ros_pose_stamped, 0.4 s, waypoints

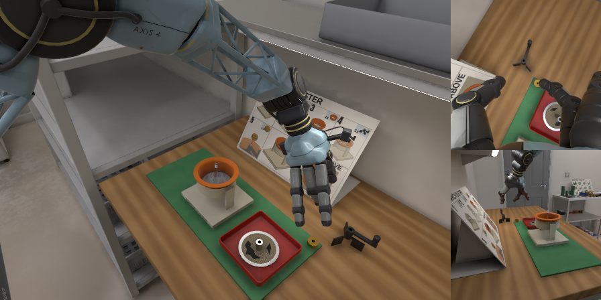R 846 -264 173, 21 -48 -85, -91 -41 1, 68, tips 0 -54 176, 30 125 157, 0 38 178, -30 125 157. Camera 337 -498 686, 49 62 -61, 78 -62 0
pose: {position: {x: 0.8463, y: -0.2636, z: 0.1732}, orientation: {x: 0.808, y: -0.523, z: 0.225, w: 0.150}}
gripper: {position: 0.0685}
thumb: {thumb_x: 0.0000, thumb_y: -0.0542, thumb_z: 0.1764}
index: {index_x: 0.0303, index_y: 0.1247, index_z: 0.1571}
middle: {middle_x: 0.0000, middle_y: 0.0376, middle_z: 0.1783}
ring: {ring_x: -0.0303, ring_y: 0.1249, ring_z: 0.1566}

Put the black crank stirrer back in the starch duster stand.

pose: {position: {x: 0.8843, y: -0.3308, z: 0.1247}, orientation: {x: 0.808, y: -0.521, z: 0.231, w: 0.149}}
gripper: {position: 0.0433}
thumb: {thumb_x: 0.0000, thumb_y: -0.0380, thumb_z: 0.1764}
index: {index_x: 0.0303, index_y: 0.1241, index_z: 0.1577}
middle: {middle_x: 0.0000, middle_y: 0.0265, middle_z: 0.1783}
ring: {ring_x: -0.0303, ring_y: 0.1231, ring_z: 0.1577}
